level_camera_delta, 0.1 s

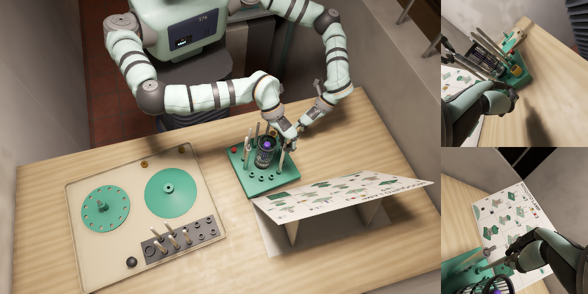R 188 809 430, 3 99 -13, 68 -12 -73, 3, tips 13 32 104, 20 45 105, 5 49 105. L 290 952 573, 0 100 0, 77 0 64, 0, tips 28 -65 79, 24 -93 102, 5 -34 54. Base. Camera 1000, 0 89 46, 100 1 0

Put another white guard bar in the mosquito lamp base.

R495501496506542491497t500503500i500499500m500499499 L501500500t500500500i500501500m500499500 B500500500
